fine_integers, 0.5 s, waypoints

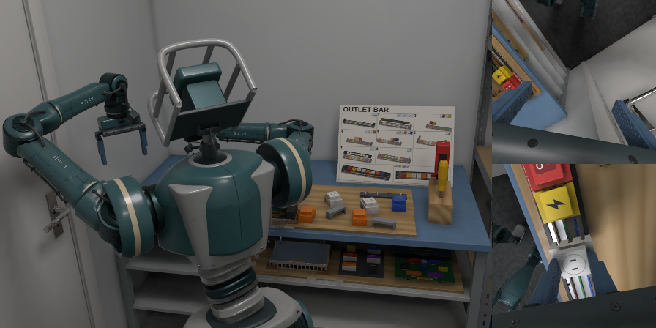R 473 -199 103, -1 0 -100, 72 -70 0, 37. L 404 104 315, 0 0 -100, 0 100 0, 110. Base. Camera -1005 458 836, 82 -44 -38, -49 -87 -6
47309,-19851,10322,28923,12224,-136,3672,40369,10367,31525,-7,31411,-6,11000,0,0,0

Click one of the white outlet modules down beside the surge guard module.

48661,-17769,8423,28852,12427,-57,2693,40358,10347,31526,-7,31417,-7,11000,16,7,4
